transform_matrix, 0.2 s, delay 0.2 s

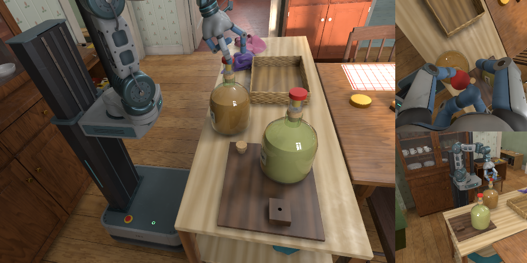R 481 109 324, 30 7 -95, 24 -97 1, 40, tips 0 -29 157, 56 0 157, 0 30 158, 24 0 98. Base. Camera 590 -712 705, -23 71 -66, 97 21 -12
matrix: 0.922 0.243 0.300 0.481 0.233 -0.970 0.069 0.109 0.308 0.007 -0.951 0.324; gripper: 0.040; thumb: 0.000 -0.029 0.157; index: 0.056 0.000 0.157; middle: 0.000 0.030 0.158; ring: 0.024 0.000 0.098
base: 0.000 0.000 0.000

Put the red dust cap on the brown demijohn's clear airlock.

matrix: 0.923 0.243 0.300 0.481 0.233 -0.970 0.070 0.109 0.308 0.006 -0.952 0.324; gripper: 0.076; thumb: 0.000 -0.054 0.155; middle: 0.000 0.044 0.157; ring: 0.024 0.000 0.099
